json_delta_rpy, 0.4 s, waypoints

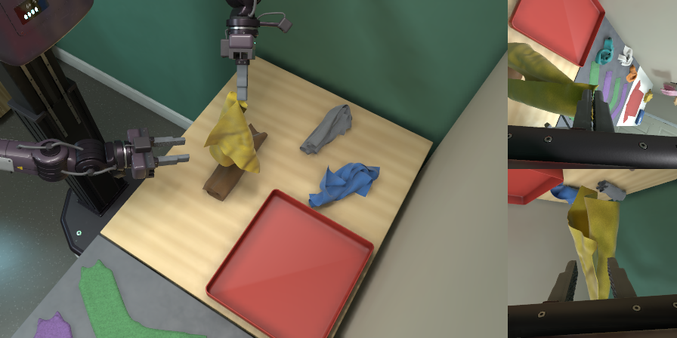R 392 12 1036, 65 71 -25, -74 67 0, 38. L 492 123 1195, 39 -63 -67, 29 -60 74, 2. Base. Camera 817 -381 1957, -24 42 -88, 85 53 2

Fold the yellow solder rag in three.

{"right": {"position": {"x": 17.4, "y": 20.6, "z": 4.1}, "rotation": {"roll": 0.2, "pitch": -0.4, "yaw": 0.0}, "grip": 0.25}, "left": {"position": {"x": -0.1, "y": 0.2, "z": 0.1}, "grip": 0.00}, "base": {"forward": -0.1, "left": -0.2, "turn_left": 0.0}}
